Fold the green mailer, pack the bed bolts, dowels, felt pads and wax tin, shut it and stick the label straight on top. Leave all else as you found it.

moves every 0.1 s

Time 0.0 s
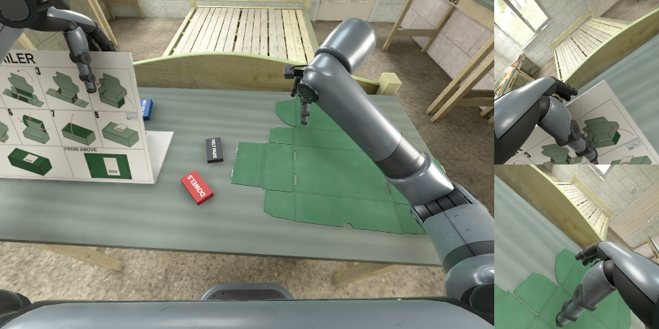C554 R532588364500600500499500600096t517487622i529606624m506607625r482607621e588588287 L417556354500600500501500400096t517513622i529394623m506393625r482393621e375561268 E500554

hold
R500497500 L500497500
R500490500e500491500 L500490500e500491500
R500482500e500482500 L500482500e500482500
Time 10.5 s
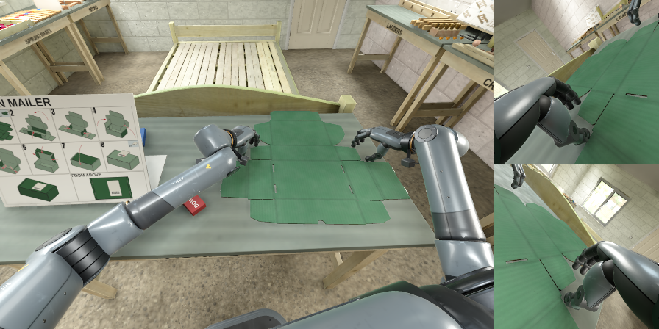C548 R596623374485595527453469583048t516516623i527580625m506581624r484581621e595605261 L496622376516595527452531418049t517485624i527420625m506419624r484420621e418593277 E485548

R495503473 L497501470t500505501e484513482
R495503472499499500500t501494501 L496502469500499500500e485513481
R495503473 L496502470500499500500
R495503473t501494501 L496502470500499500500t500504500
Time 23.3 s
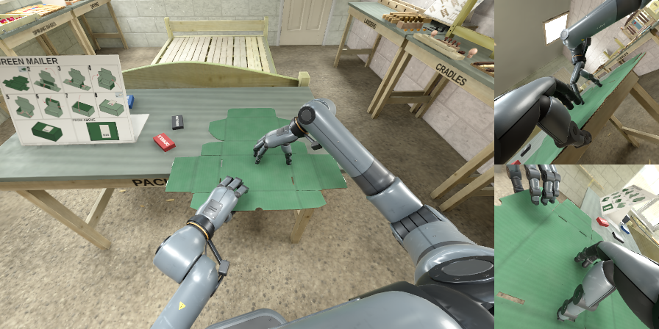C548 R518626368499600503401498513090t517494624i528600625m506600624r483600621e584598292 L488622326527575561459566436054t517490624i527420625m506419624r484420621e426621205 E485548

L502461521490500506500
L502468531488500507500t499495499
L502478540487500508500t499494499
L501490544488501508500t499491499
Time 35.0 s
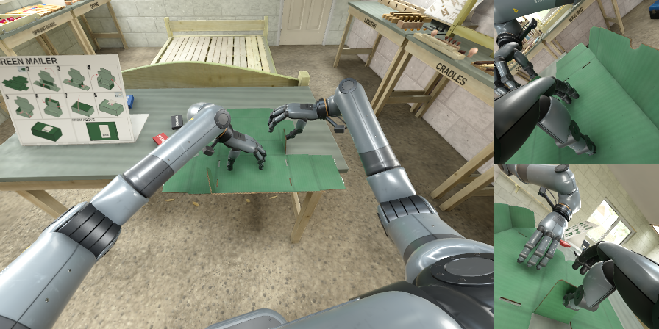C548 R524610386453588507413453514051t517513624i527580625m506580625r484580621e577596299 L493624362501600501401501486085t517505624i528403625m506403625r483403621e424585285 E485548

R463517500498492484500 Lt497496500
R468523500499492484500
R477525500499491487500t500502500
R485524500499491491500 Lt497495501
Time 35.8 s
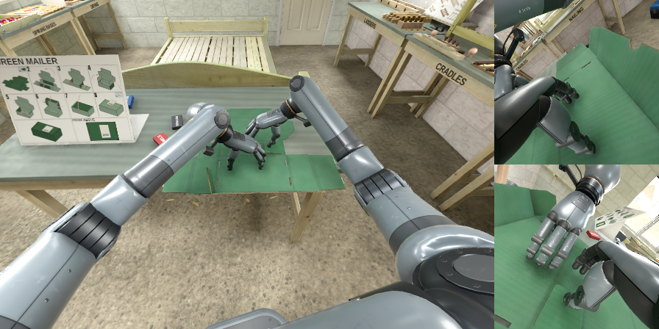C548 R508621385483598494402483496048t517515623i527580625m506580625r484580621e567589310 L493624362501600501401501486085t517504623i528403625m506402625r483403621e424585285 E485548

R523477506489499493500t500499501 Lm500500501
R527485505490499492500t500499500
R535495506490499491500t500499500
R542502506490499490500t500499500 Lt498495501
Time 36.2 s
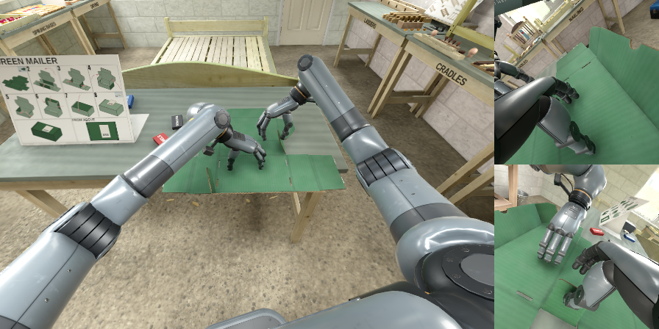C548 R521613385495598479400494496049t517514624i527580625m506580625r484580621e566579316 L493624362501600501401501486085t517504624i528403625m506402625r483403621e424585285 E485548

R532503505493500493500
Lm500501501
R501502503
R499502502499500500500
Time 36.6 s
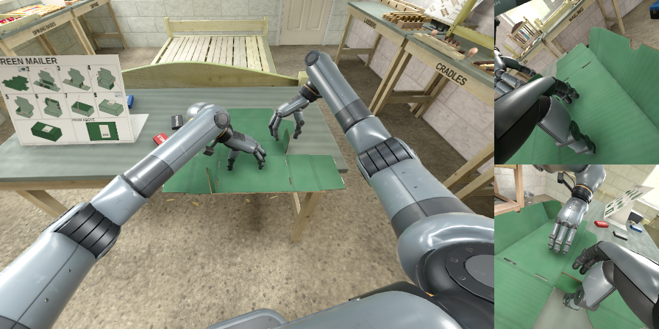C548 R529613386501596473400500496050t517514624i527580625m506580625r484580621e566575317 L493624362501600501401501486085t517504624i528403625m506402625r483403621e424585285 E485548

hold
hold
R500503503t500504500i500496500m500496500r500496499
Rt500505500i500495500m500495500r500495499
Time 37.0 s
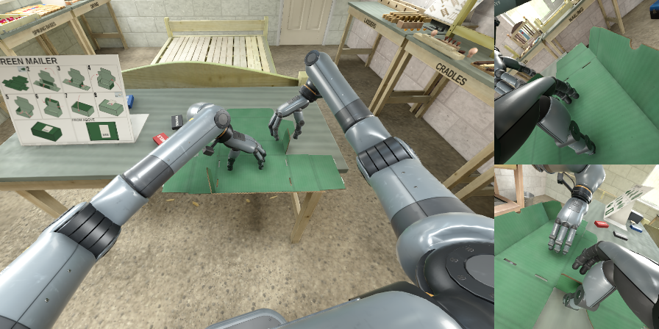C548 R529613386501596473400500497050t517514624i527580625m506580625r484580621e565575317 L493624362501600501401501486085t517504624i528403625m506402625r483403621e424585285 E485548

Ri500495500m500495500r500495500
Rt500504500i500495500m500495500r500495500 Lt498494500
Rt500504500i500495500m500495500r500495500
Rt500504500i500495500m500495500r500495500
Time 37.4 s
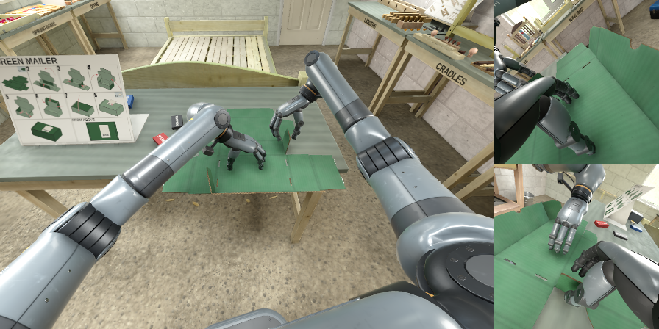C548 R529614386501596473400500497036t517520624i526572625m506573625r485572621e565575318 L493624362501600501401502486085t517505623i528403625m506402625r483403621e424585285 E485548

Rt500505500i500495500m500495500r500495500
Rt500505500i500495500m500495500r500495500
Rt500505500i500495500m500495500r500495500 Lt498494501
Rt500505500i500495500m500495500r500495500 Lm500501500
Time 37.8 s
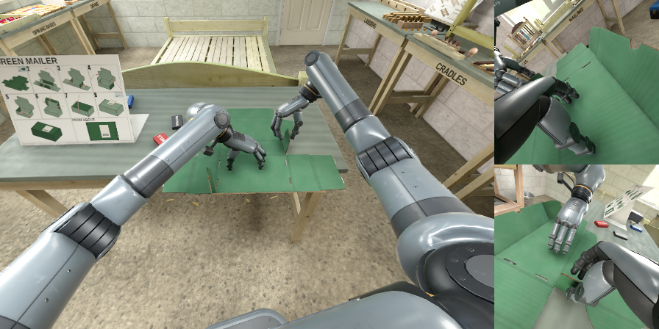C548 R529614386501596473400500497024t517525624i525566625m506566625r486566621e565575317 L493624362501600501401502486086t517505623i528403625m506402625r483403621e424585285 E485548

Rt500505500i499495500m500495500r500495500
Rt500505500i499495500m500495500r500495500
Rt500506500i499494500m500495500r500495500 Lt498493502
Rt500506500i499494500m500495500r500495500
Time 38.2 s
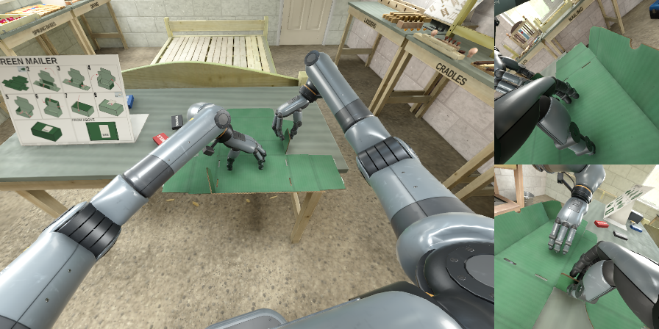C548 R529614386501596473400500497012t517532624i525559625m506560625r486560621e565575317 L493624362501600501401501486086t517505623i528403625m506402624r483403621e424585285 E485548

Rt500506500i499494500m500495500r500495500
Rt500506500i499494500m500495500r500495500 Lm500501501
Rt500506500m500495500r500495500
Rt500503499i500497499m500499500r501494500 Lm500502502
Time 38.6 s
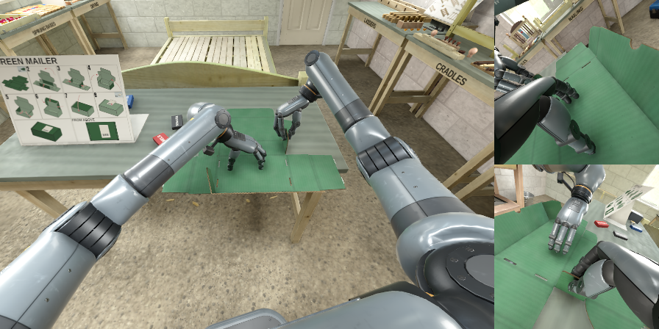C548 R529613386501596473400500497000t517537625i524554626m506554625r487554621e565575318 L493624362501600501401501486085t517504624i528403625m506402624r483403621e424585285 E485548

Rt502514494i499491496m500497498r500494500
Rt503525488i499486493m500495496r500496498
Rt504531485i499484492m500493496r500494497 Lt498493500
Rt504529486
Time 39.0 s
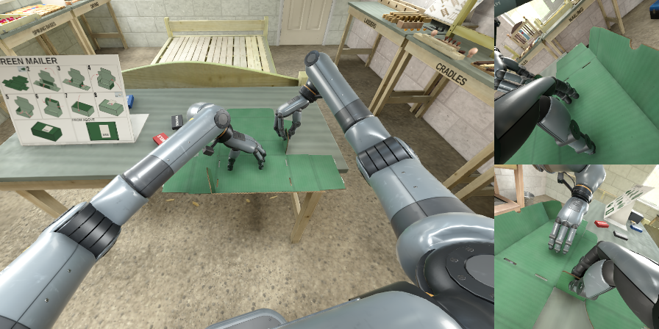C548 R529614386501596473400500496000t517539623i524552624m506553624r487552621e565575317 L493624362501600501401501486085t517504624i528403625m506402625r483403621e424585285 E485548

Ri499483493r500495498
hold
Ri499483492
Lm500502500
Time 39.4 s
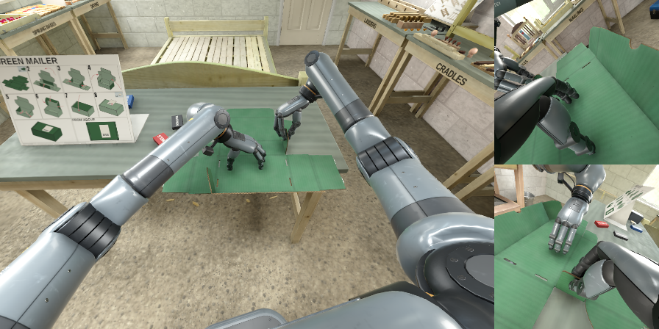C548 R529614386501596473400500496000t516539623i524552625m506553624r487552621e565575317 L493624362502600501401502486085t517504623i528403625m506402625r483403621e424585285 E485548

hold
R501502503
R501503504
Lm500503501
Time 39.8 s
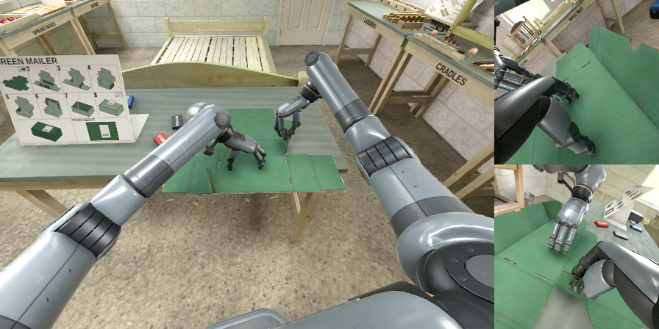C548 R530614386501596473400500496000t517539623i524552625m506553624r487552621e565575318 L493624362501600501401501486085t517504623i528403625m506402624r483403621e424585285 E485548

hold
hold
R500501499507500500500m500494497r500494497
R501499494514500500500
R502498490517501500500 Lm500504501
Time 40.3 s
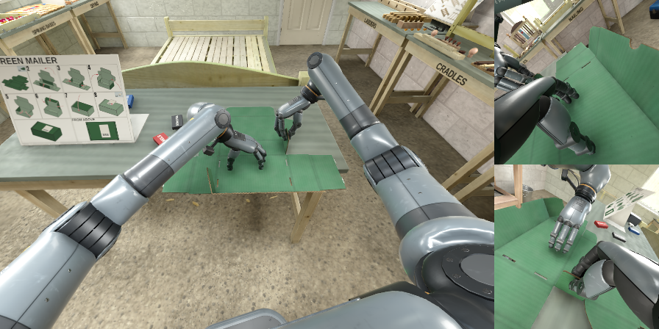C548 R530613385501598483400500496000t516539623i524552625m506553624r487552621e571580313 L493624361501600501401501486085t517504623i528403625m506402624r483403621e424585285 E485548

R501498489517501500500e532519473
R500499489516500501500e529515474 Lt497492502
R500500489516500501500
R500501489516500501500
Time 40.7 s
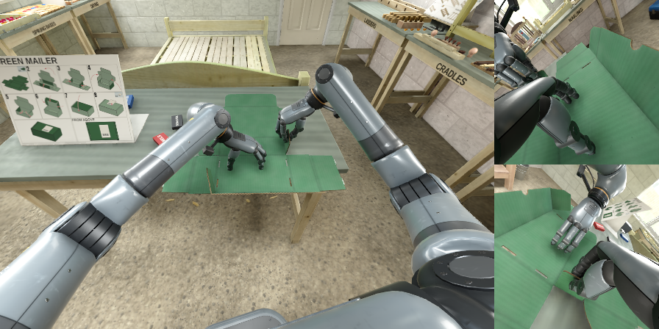C548 R530612380500600508400500497000t516539623i524552625m506553624r487553621e584587302 L493624361501600501401501487085t517505624i528403625m506402624r483403621e424585285 E485548

R500502489517500501500
R500504489517500500500 Lt498492501
R500504489517500500500
R501505490516500501500
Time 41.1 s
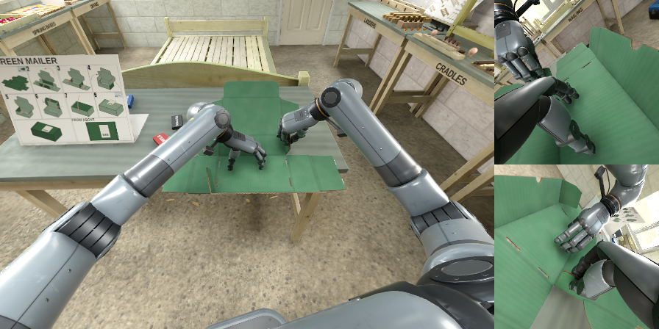C548 R530611376499595530400500497000t516539623i524552625m506553624r487553621e592593290 L493624361501600501401501487085t516504624i528403625m506402624r483403621e424585285 E485548

R501506490516500501500 Lm500503502
R500507490517500500500t506528487r501493496
R500508491516500500500
R500506495510500500500 Lt498492500
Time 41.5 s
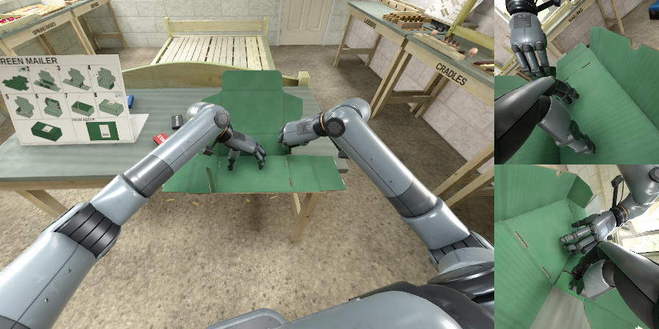C548 R530612372498585553400500497000t517539623i524552625m506553624r487552621e596598276 L493624361502600501401502487085t516504624i528403625m506402625r483403621e424585285 E485548

hold
R500504503
Lm500504500
R500505501500501500500t505526489i499485493m500496498r500494497 Lt499492501
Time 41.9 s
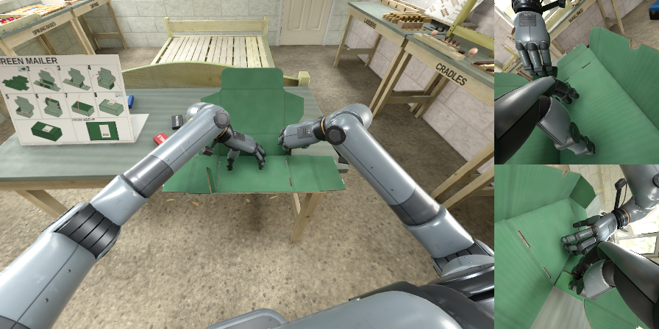C548 R530612371498582558400500497000t517539623i524552625m506553624r487552621e597598275 L493624361502600501401502487085t516504623i528403625m506402625r483403621e424585285 E485548

R496510494499508500500t504522492i499488495m500497499
R492516486497515500500t504519493i499490496m500498499r500495497
R490519485495518501500t504517494i499491497 Lt499491502
R490521490494519502500t505516494i499493497m500499500r500497498e484518488
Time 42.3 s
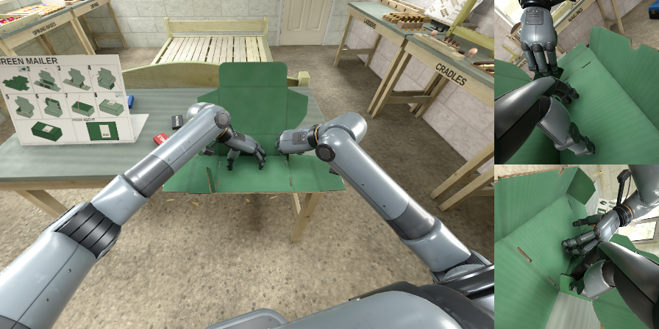C548 R528614367506582557401500510000t515538624i524551625m506553624r487553620e595602270 L493624362501600501401501487086t516505623i528403625m506402624r483403621e424585285 E485548

R491521497493519504500t506515495r500498499e480519492
R492522501492519506500t506514495i500494497
R493523504492518507500t506513496m500499500r500498499
R493525507493518507500t505512496
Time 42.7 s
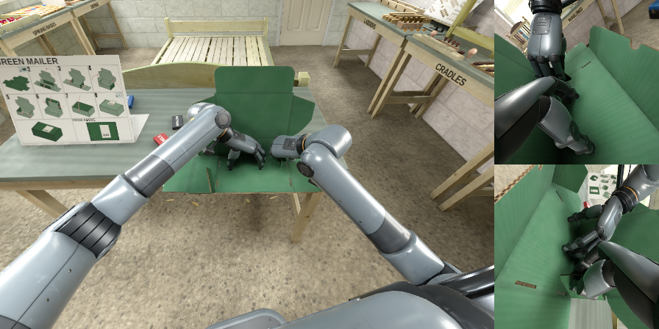C548 R524620364514587548407495536000t516539623i524553625m506554624r487554620e587610268 L493624362501600501401501487085t516504624i528403625m506402624r483403621e424585286 E485548

R494526508495518507500t504510497m500498499 Lt500492501m500505501
R494528508496516506500t501511496m500497498r500502501
R496526506496510504500
hold
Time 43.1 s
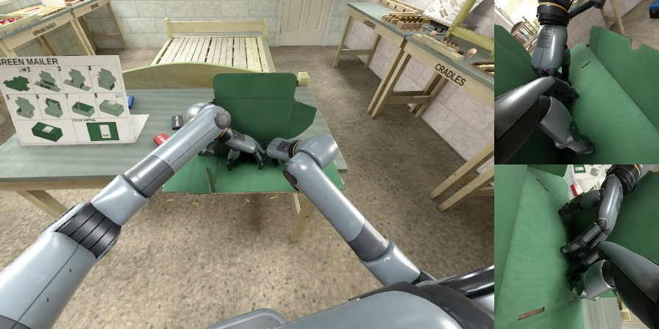C548 R521625366516590541419488557000t515538623i524552624m506553624r487555620e579615266 L493624362501600501401501486085t516504624i528403625m506402624r483403621e424585286 E485548

R500518504t503512497 Lm500505501
Lt501492501
Rt503514495i499492497m500497499r500499500 L498512502t501494502i500497500m500503501r500497500
R501519503t505523491i499487495m500495498r500498499 L493494502t501495502m500502501
R501519502t506529487i499484493m500493497r500497499 L487473502
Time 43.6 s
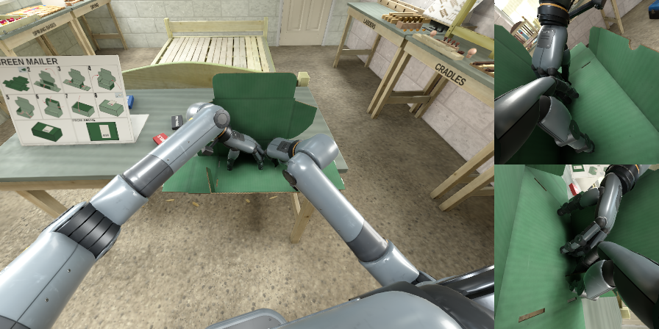C548 R521624365516590541420487558000t515539623i524552624m506553624r487555620e579615265 L491623361501600500401501486082t516501625i528401625m506403625r483400621e423584285 E485548

L479459501500500496500t501502500m500498500
L469461498500500495500t500506498m500497499
L458472497500500493500m500497499
L451480496500501491500t500504499
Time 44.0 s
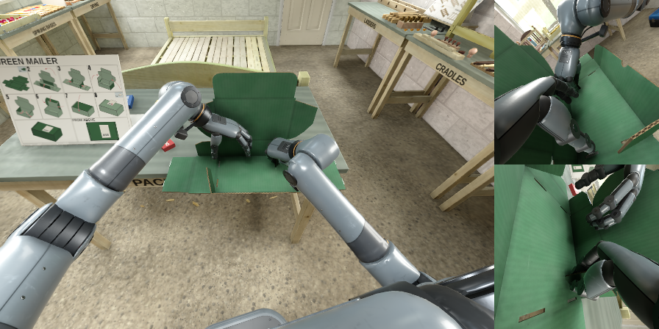C548 R521624365516590541420487558000t515539623i524551624m506553624r487555620e579615265 L479607360508600502401508487087t517504624i528400625m506401625r483400621e412582283 E485548

L448485496500501491500m500499500
R501519502496500499500 L447487498501500492500
R501519503492500496500 L448494503503500493500
R500519503489500493500 L447502509505500495500
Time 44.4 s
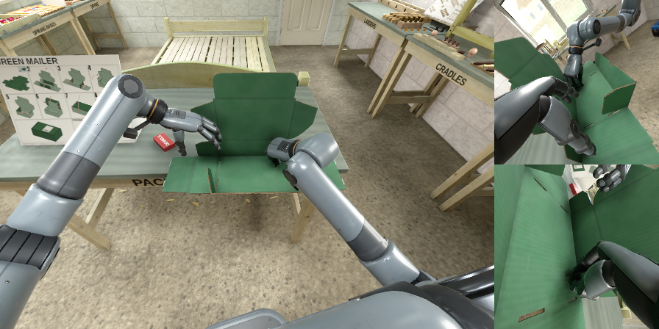C548 R521624365517591539420490559000t515539623i524552624m506553624r487555620e579614267 L457600358520598505403521488090t517506624i528400625m506400625r483400621e401584275 E485548

R500519503487499492500 L448508514506500497500
R500519503486499492500 L451511518506500498500
R500519503485500491500r500498500 L460514528506500499500
R500519504485500492500 L472515537505500500500
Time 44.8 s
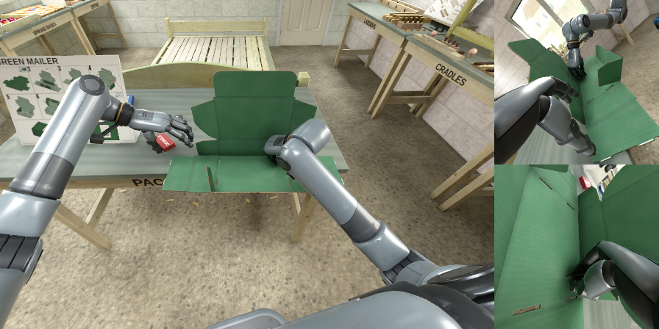C548 R521624366527593527419507558000t514539623i524552625m506552623r487552620e577612277 L437603365525596515404526490090t517506624i528400625m506400625r483400621e398582274 E485548

R500519503489500494500 L485514541503500500500
R501519502492500497500r500498499 L495513539502500501500
R502519501 L503513535
L517520524
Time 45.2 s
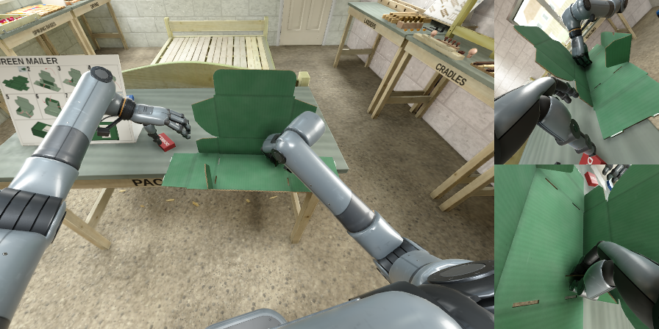C548 R521624366530593522419513557000t515538623i524552624m506552623r487550620e576611280 L432608380525595519404527492090t517506624i528400625m506400625r483400621e410570287 E485548

L530527511497500501500
L526522494494501500500
L517516478491502500500
L513518470490502502500e479532478
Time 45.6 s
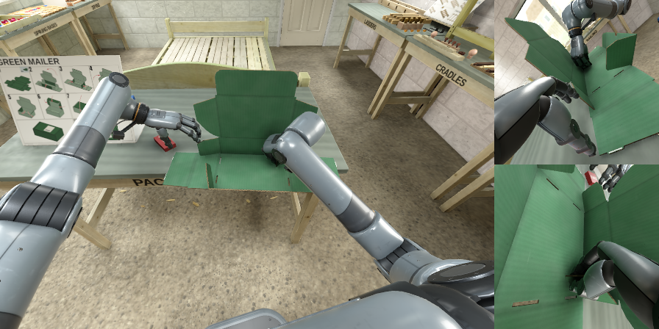C548 R522624366531593522420513558000t515538623i524551624m506551623r487549620e577611281 L441612378528595512405529491089t517506624i528402625m506400625r483400621e412574287 E485548

R500519501 L514516470490503503500i500498500e481526478
L519513468493502503500
R501519501 L523508466i499505502
R501519501 L529502471i500502501
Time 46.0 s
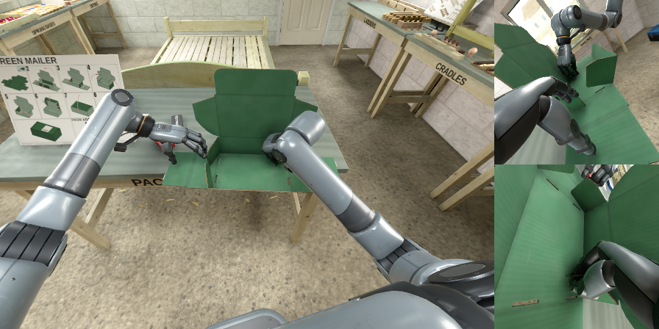C548 R521624366531593521419513557000t515538623i524551624m506551623r487549620e577610280 L448615361527596503404527492090t517506624i528400625m506400625r483400621e404586275 E485548

L535501481i500501500
L538502492499500500500
L537502500499499500500m500499500
L535502506499494499500
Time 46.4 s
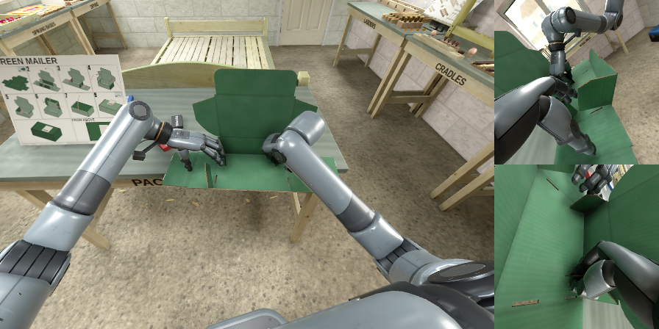C548 R521624366531593521419513557000t515538623i524551624m506551623r487549620e576610280 L463615356526597503404526491089t517506624i528401625m506400625r483401621e405591272 E485548

L533502510499488499500
L525502511500484500500
L515502510500484500500
L507502507500490500500r500499499
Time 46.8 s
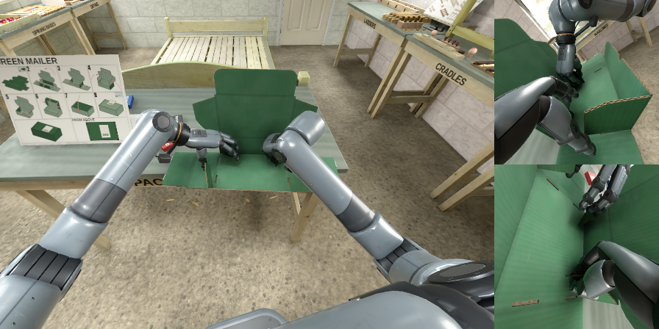C548 R521624366531593521419513557000t515538623i524551624m506551623r487549620e576610280 L474615359525597508408526471090t517506624i528401625m506400625r483400621e408595271 E485548

L501502504500497500500
L490502501500507500500
L479500498500514500500
L467497496500515498500r500499500
